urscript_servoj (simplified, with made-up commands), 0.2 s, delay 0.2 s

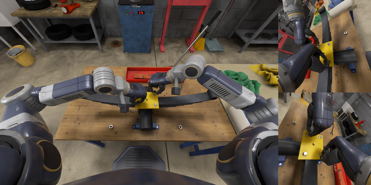R joints 52 69 -82 111 79 -68 -10, 421 -84 180, 0 0 -100, 43 90 0, 6, tips 15 32 124, 16 60 125, 7 45 63, -10 42 56, -22 41 51. L joints 39 71 -87 121 66 -67 15, 357 4 177, 0 0 -100, -42 91 1, 5, tips 15 -33 124, 15 -61 126, 6 -45 63, -10 -42 56, -22 -42 51. Torso joints 594. Base. Head 0 56. Camera 105 0 643, 56 0 -83, 0 -100 0
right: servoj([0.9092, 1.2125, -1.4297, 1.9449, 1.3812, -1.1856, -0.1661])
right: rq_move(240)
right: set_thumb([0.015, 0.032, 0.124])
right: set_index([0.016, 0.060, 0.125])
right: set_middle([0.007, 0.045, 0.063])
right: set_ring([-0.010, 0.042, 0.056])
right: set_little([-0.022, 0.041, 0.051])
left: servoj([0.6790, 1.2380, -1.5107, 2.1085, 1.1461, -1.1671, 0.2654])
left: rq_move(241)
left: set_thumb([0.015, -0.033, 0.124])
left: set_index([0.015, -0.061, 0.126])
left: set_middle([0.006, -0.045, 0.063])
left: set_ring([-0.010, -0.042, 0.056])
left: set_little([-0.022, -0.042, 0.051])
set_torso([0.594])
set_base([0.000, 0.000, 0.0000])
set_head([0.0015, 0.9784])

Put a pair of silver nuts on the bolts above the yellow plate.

right: servoj([0.9152, 1.1946, -1.4485, 1.9409, 1.3634, -1.1743, -0.1763])
right: rq_move(255)
right: set_thumb([0.016, 0.043, 0.121])
right: set_index([0.018, 0.050, 0.122])
right: set_ring([-0.010, 0.042, 0.057])
right: set_little([-0.021, 0.041, 0.052])
left: servoj([0.6887, 1.2200, -1.5350, 2.1053, 1.1232, -1.1532, 0.2565])
left: rq_move(255)
left: set_thumb([0.016, -0.045, 0.120])
left: set_index([0.018, -0.049, 0.122])
left: set_little([-0.022, -0.042, 0.050])
set_base([0.000, 0.000, -0.0001])
